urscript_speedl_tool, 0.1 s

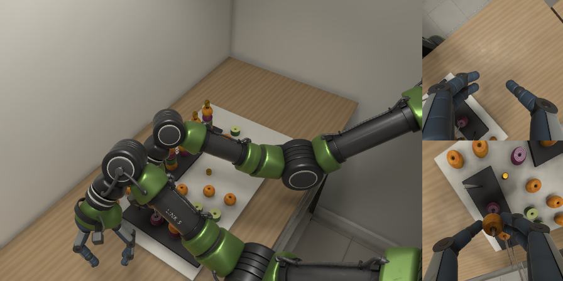R -157 771 541, 0 100 0, 82 0 57, 28, tips 0 -24 145, 12 21 146, -12 23 147. L -218 707 347, 6 94 -34, -98 0 -17, 46, tips 0 32 146, 12 -31 147, -12 -31 147. Base. Camera 900, 0 71 70, 100 0 0

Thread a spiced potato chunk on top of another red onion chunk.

speedl(in_tool([-0.001, 0.000, 0.128, 0.00, 0.00, 0.00]), a=5) # right
rq_move(228) # right
set_thumb([0.000, 0.000, 0.000]) # right
set_index([0.000, 0.000, 0.000]) # right
set_middle([0.000, 0.000, 0.000]) # right
speedl(in_tool([0.000, 0.000, 0.000, 0.00, 0.00, 0.00]), a=5) # left
rq_move(162) # left
set_thumb([0.000, 0.000, 0.000]) # left
set_index([0.000, 0.000, 0.000]) # left
set_middle([0.000, 0.000, 0.000]) # left
set_base([0.000, 0.000, 0.00])
